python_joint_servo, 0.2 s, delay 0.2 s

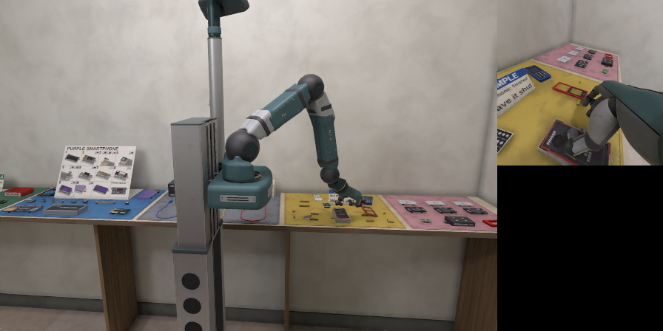R joints -36 50 118 -32 47, 483 355 903, -5 51 -86, 100 1 -5, 34, tips 16 13 110, 15 80 110, 7 44 73. Torso joints 743. Base. Camera 209 -1070 1405, -12 97 -22, 99 12 -1
arm.servo_j([-0.635, 0.867, 2.057, -0.557, 0.824])
arm.gripper.move(0.034)
arm.move_thumb(0.016, 0.013, 0.110)
arm.move_index(0.015, 0.080, 0.110)
arm.move_middle(0.007, 0.044, 0.073)
torso.move(0.743)
base.move(0.000, 0.000, 0.000)

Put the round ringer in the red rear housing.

arm.servo_j([-0.644, 0.851, 2.048, -0.536, 0.811])
arm.gripper.move(0.023)
arm.move_thumb(0.017, 0.026, 0.106)
arm.move_index(0.017, 0.068, 0.107)
arm.move_middle(0.007, 0.044, 0.074)
